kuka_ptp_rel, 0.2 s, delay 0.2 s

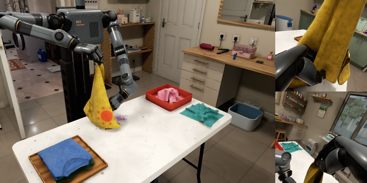R joints 19 99 -30 134 65 -13 44, 534 -188 395, 22 43 -87, 83 38 40, 0, tips 18 44 121, 24 58 124, 6 52 123, -14 43 56. L joints 39 -1 -32 50 84 -57 -15, 517 -169 100, -57 -58 -58, -71 71 -1, 5, tips 18 -40 119, 25 -62 123, 6 -62 122, -13 -40 64. Torso joints 737. Base. Camera 1432 -777 735, -64 63 -43, 69 72 4

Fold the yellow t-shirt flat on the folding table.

L: GRIP(0.0)
L: SET_thumb({thumb_x 0.1, thumb_y -1.4, thumb_z 0.9})
L: SET_ring({ring_x 0.0, ring_y 0.0, ring_z -1.8})
